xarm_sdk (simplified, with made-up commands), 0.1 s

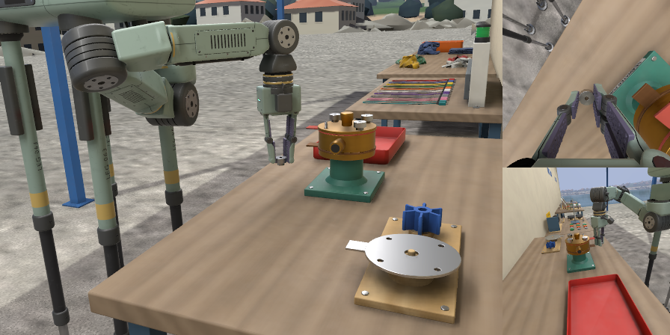R 531 -47 83, 0 0 -100, 79 61 0, 23. Base. Camera 900 -967 350, -41 86 -29, 91 42 -5
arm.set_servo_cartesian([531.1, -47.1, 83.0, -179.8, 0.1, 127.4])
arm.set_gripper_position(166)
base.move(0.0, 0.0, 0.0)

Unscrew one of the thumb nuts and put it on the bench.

arm.set_servo_cartesian([526.7, -47.6, 47.0, -179.8, 0.1, 112.4])
arm.set_gripper_position(139)
base.move(0.1, 0.0, 0.0)
